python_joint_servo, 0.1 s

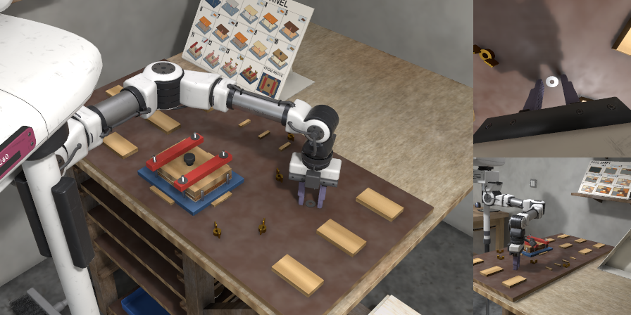R joints 9 87 93 83 -88 -87 -100, 605 -452 902, 0 1 -100, 13 -99 -1, 34. Torso joints 688. Base. Camera -378 -644 1837, 72 28 -63, 36 -93 0
arm.servo_j([0.164, 1.520, 1.625, 1.455, -1.528, -1.519, -1.753])
arm.gripper.move(0.034)
torso.move(0.688)
base.move(0.000, 0.000, 0.000)

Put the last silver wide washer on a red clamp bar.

arm.servo_j([0.165, 1.519, 1.626, 1.454, -1.528, -1.518, -1.752])
arm.gripper.move(0.019)
